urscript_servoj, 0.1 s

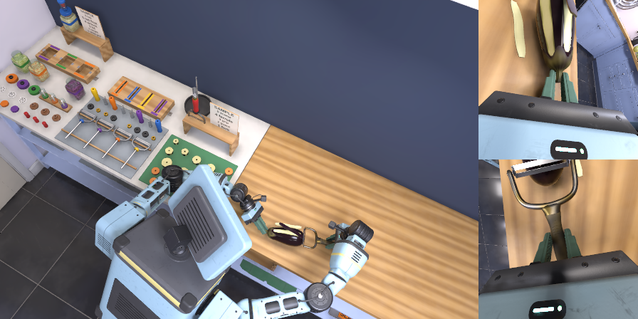R joints 125 47 -91 52 110 -101 72, 592 -419 76, -17 30 -94, 91 42 -3, 25. L joints 98 13 -78 86 -71 45 -15, 478 -160 29, -17 -86 -48, -88 -9 47, 12. Torso joints 363. Base. Camera -57 -323 1612, 41 26 -87, 61 -79 5
servoj([2.1779, 0.8270, -1.5964, 0.9109, 1.9162, -1.7701, 1.2643]) # right
rq_move(197) # right
servoj([1.7177, 0.2282, -1.3700, 1.5010, -1.2450, 0.7816, -0.2634]) # left
rq_move(227) # left
set_torso([0.363])
set_base([0.000, 0.000, 0.0000])

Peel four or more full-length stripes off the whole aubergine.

servoj([2.2197, 0.8113, -1.5809, 0.8752, 1.9083, -1.8264, 1.2614]) # right
rq_move(255) # right
servoj([1.6875, 0.2169, -1.3377, 1.4605, -1.1816, 0.8209, -0.2985]) # left
rq_move(237) # left
set_base([0.000, 0.000, 0.0003])
